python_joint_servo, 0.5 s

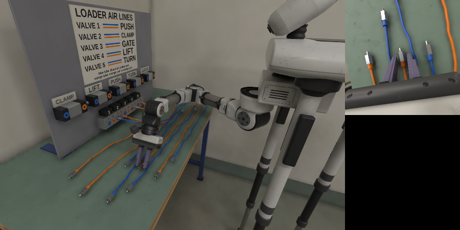R joints 35 88 -84 123 93 -66 -2, 601 290 15, -1 50 -87, 100 0 -1, 22. Torso joints 559. Base. Camera 276 750 503, 36 -82 -44, -91 -41 2
arm.servo_j([0.609, 1.535, -1.467, 2.145, 1.625, -1.159, -0.041])
arm.gripper.move(0.022)
torso.move(0.559)
base.move(0.000, 0.000, 0.000)

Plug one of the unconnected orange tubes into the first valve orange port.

arm.servo_j([0.608, 1.531, -1.466, 2.140, 1.632, -1.161, -0.044])
arm.gripper.move(0.000)
